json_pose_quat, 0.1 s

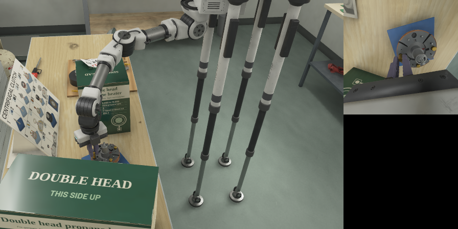R 692 494 111, 0 0 -100, -87 -49 0, 11. Base. Camera 556 1378 1035, -14 -76 -64, -99 13 6
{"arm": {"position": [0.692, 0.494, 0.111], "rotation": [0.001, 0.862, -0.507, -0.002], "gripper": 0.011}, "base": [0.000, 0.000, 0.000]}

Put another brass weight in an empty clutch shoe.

{"arm": {"position": [0.692, 0.494, 0.105], "rotation": [-0.002, 0.862, -0.507, -0.003], "gripper": 0.000}}
